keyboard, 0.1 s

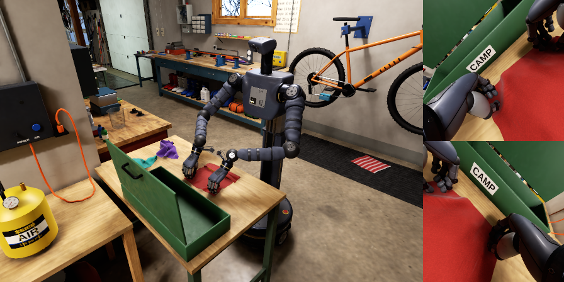R -138 912 1282, -3 100 -5, -55 -6 -83, 11, tips 15 37 122, 21 63 125, 4 64 124, -12 63 121, -28 65 109. L -5 912 1154, -4 100 -3, 82 5 57, 12, tips 15 -36 122, 21 -62 125, 4 -64 125, -12 -63 121, -28 -65 109. Base. Camera 926, -1 46 89, 100 2 0

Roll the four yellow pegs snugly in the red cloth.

R> z4 thumb 0 5 -1 index 0 -2 0 middle 0 -1 0 ring 0 -3 0 little 0 -3 0 L> r1 z4 thumb 0 -4 0 index 0 3 -1 middle 0 1 0 ring 0 3 0 little 0 3 0
